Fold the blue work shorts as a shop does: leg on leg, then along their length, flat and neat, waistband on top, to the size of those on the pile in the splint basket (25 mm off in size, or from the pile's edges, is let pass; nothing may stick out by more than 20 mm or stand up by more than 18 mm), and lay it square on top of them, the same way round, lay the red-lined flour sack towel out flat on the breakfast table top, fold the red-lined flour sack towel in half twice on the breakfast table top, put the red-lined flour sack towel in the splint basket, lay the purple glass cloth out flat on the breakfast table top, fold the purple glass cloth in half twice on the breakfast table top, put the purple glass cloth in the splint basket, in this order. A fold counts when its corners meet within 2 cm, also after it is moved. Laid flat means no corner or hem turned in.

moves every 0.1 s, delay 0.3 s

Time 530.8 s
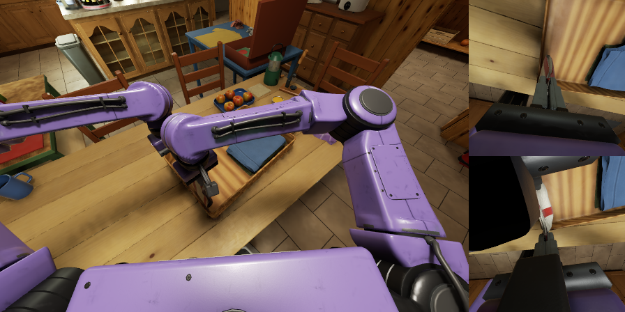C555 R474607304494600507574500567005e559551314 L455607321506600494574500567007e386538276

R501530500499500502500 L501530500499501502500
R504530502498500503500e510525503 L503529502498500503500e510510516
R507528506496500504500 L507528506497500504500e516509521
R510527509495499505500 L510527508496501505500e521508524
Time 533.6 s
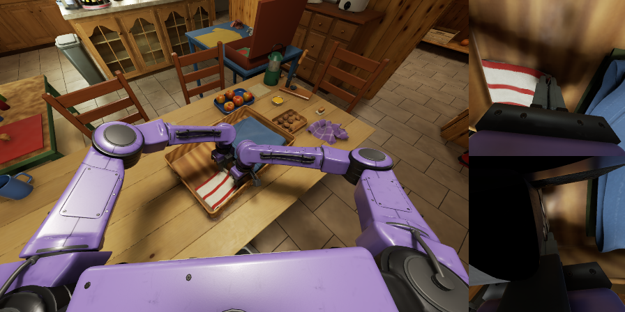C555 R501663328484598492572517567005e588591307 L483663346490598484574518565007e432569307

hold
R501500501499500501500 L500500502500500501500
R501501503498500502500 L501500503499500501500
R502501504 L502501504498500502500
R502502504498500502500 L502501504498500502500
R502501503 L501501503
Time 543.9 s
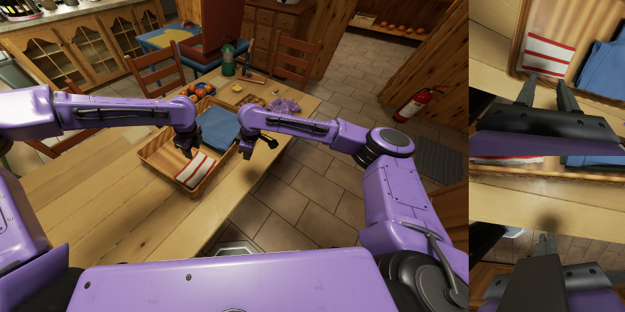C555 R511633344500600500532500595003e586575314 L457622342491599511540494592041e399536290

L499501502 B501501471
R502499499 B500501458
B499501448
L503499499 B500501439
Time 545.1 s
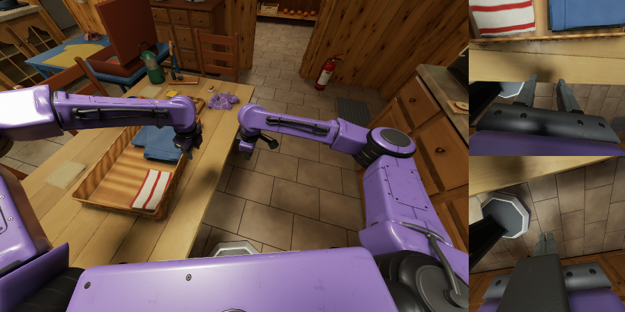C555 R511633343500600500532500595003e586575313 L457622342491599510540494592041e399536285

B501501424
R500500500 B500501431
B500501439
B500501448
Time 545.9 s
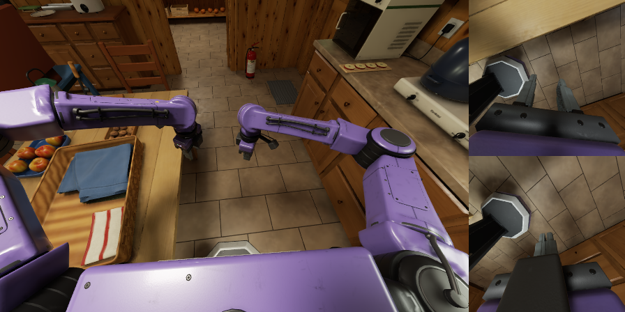C555 R511633343500600501532500595003e588575310 L457622342491599510540494592041e401536288

R499499500500499500500 B504501499
L499500499 B511501501
B519501499
B525501495
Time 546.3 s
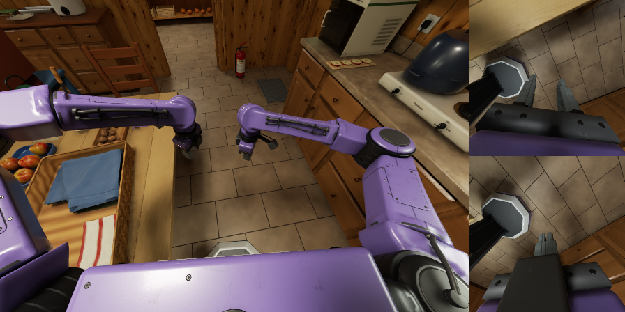C555 R511633343500600500532500595003e588575310 L457622342491599510540494592041e401536288

B532500492
B538500491
R500500500 B545500490
B550499491
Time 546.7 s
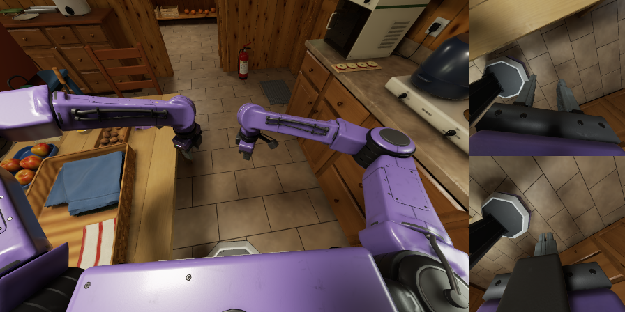C555 R511633343500600501531499595003e588575311 L457622342491599511540494592041e401536288

B556499491
B560499492
L500500501 B565499494
B569498494
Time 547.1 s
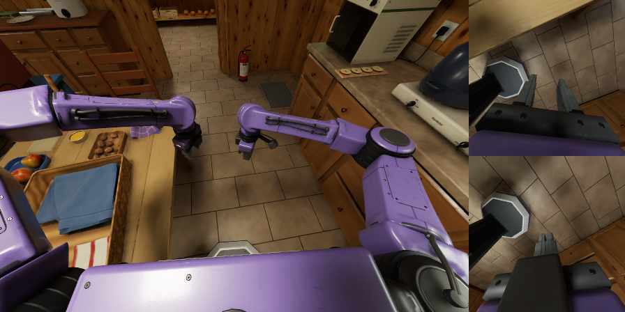C555 R511633344500600501531499595003e588575311 L457622342491599511540494592041e401536288

B573498495
B575498497
B577498499
B579498499
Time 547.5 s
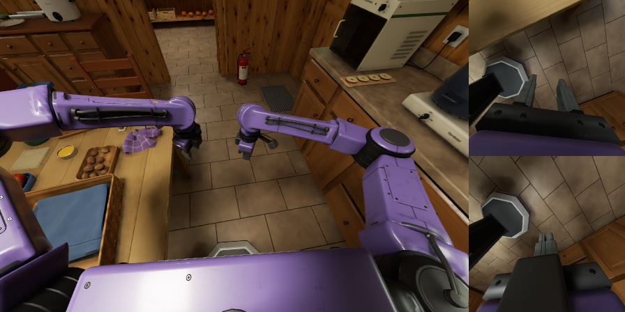C555 R511633343500600501531499595003e588575311 L457622342491599511540494592041e401536288

B580498501
B580499502
B580499503
B579499503
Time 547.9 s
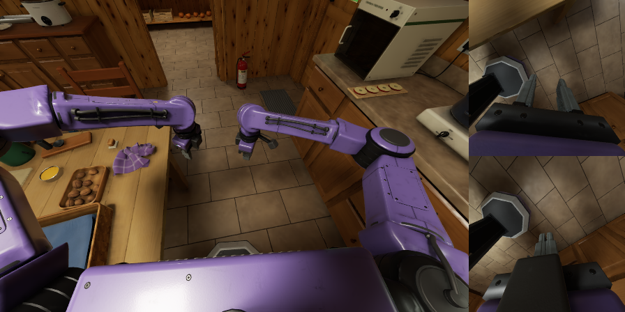C555 R511633343500600500531500595003e588575310 L457622342491599511540494592041e401536288

B577499502
B574499502
B571499502
B567499503
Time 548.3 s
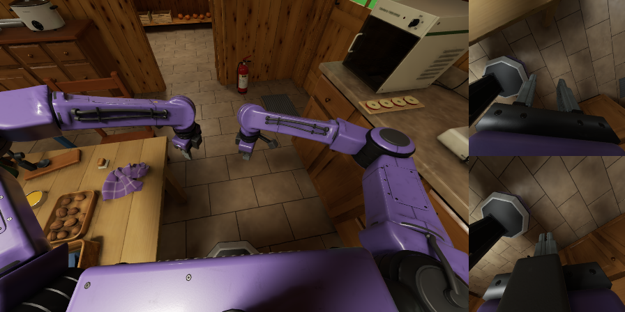C555 R511633343500600500531500595003e588575306 L457622342491599510540494592041e401536284

B563500503
B559500503
B554500501
B548499500
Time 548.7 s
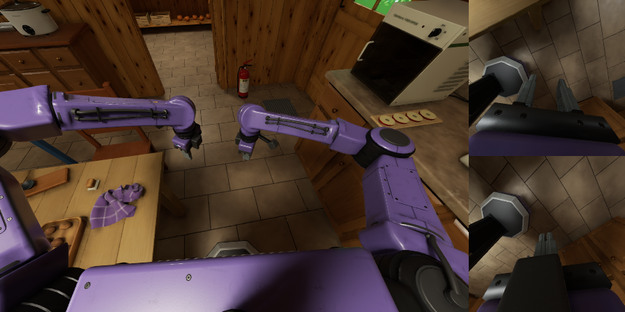C555 R511633343500600500531500595003e588575307 L457622342491599510540494592041e401536284

B542500500
B536500501
B529500502
B522500500
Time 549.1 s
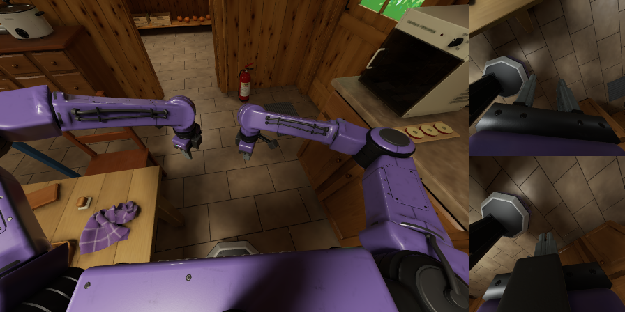C555 R511633343500600500531500595003e588575308 L457622341491599510540494592041e401536285

B515500501
B508500500
B503500501
B501500506
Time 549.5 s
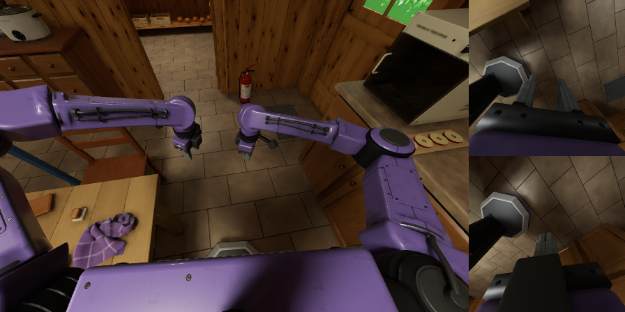C555 R511633343500600500531500595003e588575309 L457622342491599510540494592041e401536286

B501500515
B502500526
B503500536
R498500500 L498500500 B504500544
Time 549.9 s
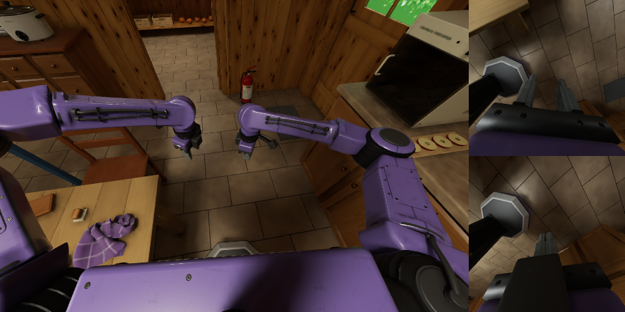C555 R511633343500600500531500595003e588575310 L457622342491599511540494592041e401536288

B504500552
B505500560
L499500499 B506500567
R499500500 B507500573
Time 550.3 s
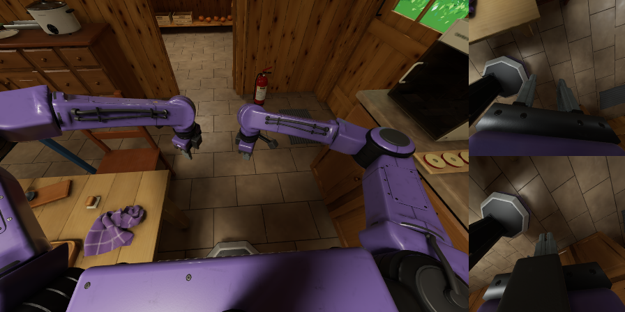C555 R511633343500600500531500595003e589575308 L457622342491599510540494592041e402536289

B507500578
B507500583
B507500586
B508500589
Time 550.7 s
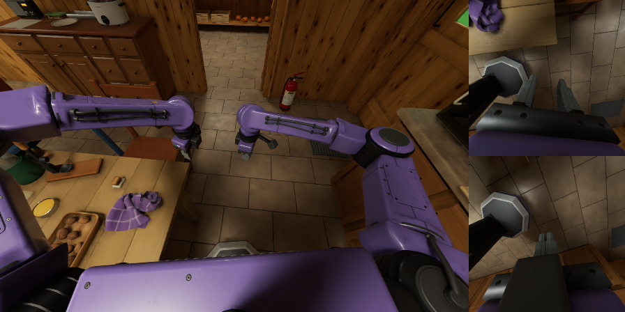C555 R510633343500600500531500595003e590575307 L456622342491599511540494592041e402536290

L499500499500499500500 B508500591
B508500592
R499500500 B508500592
B508500590
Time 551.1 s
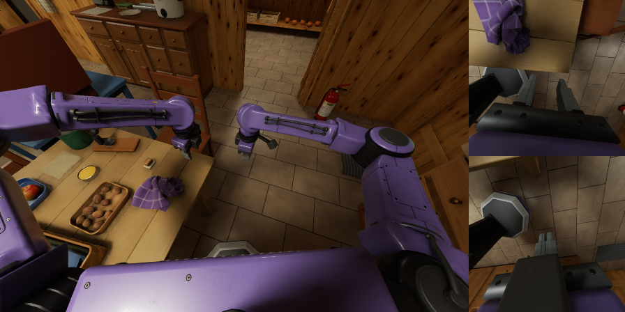C555 R510633343500600500531500595003e590575307 L456622342491599511540494592041e402536290

B508500588
B508500585
B508500581
R501500500 L501500500 B507500576
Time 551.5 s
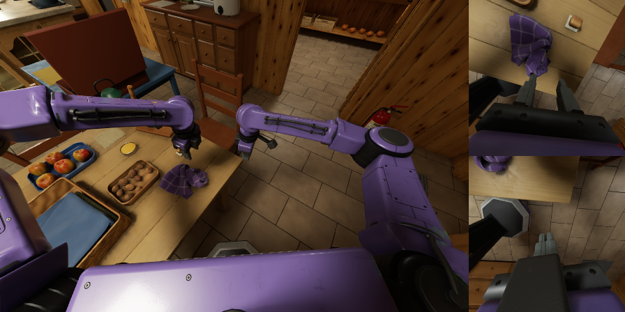C555 R510633343500600500531500595003e590575307 L456622341491599510539494592041e402536290

B506500569
B506500562
L501499500 B505500555
B505500547
